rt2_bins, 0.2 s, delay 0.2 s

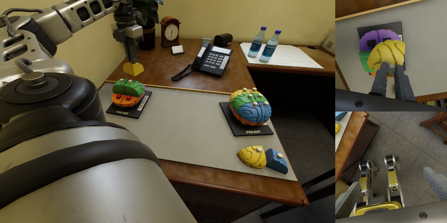R 299 -165 1103, 0 0 -100, 0 -100 0, 110. L 296 604 976, 0 0 -100, 33 -94 0, 13. Base. Head 54 45. Camera 88 66 1231, 41 58 -71, 81 -58 0

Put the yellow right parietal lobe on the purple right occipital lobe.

0 128 128 128 128 128 128 0 124 140 105 129 128 149 254 128 128 128 128 128
